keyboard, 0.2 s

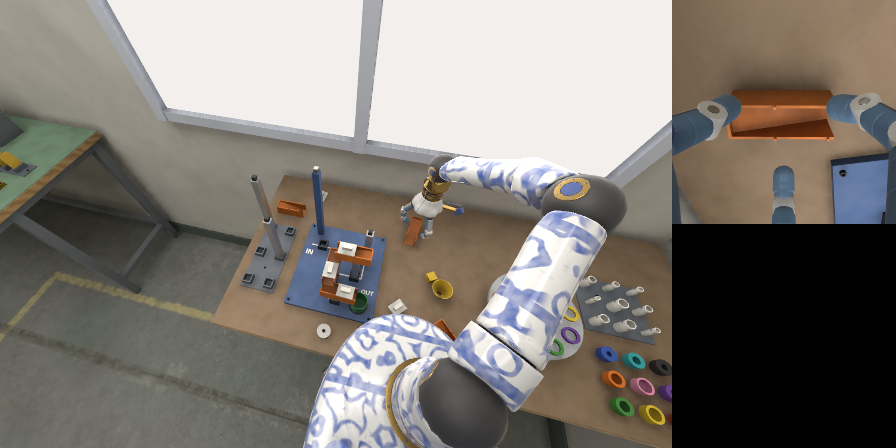R 279 742 512, 1 100 0, -80 0 -60, 69, tips 0 -43 147, 37 21 146, -37 21 146. Base. Camera 813, 0 82 57, 100 0 0

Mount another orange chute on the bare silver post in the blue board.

> d1 f16 j1
